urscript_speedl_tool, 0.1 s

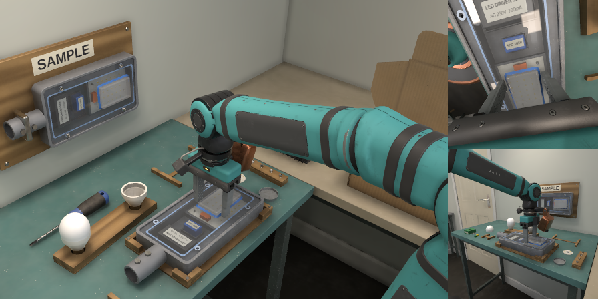R 8 694 833, 0 100 0, -78 0 62, 66. Camera 751, 3 55 83, 100 -5 0

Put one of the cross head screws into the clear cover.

speedl(in_tool([-0.010, -0.001, -0.110, 0.00, 0.00, -0.05]), a=5)
rq_move(101)
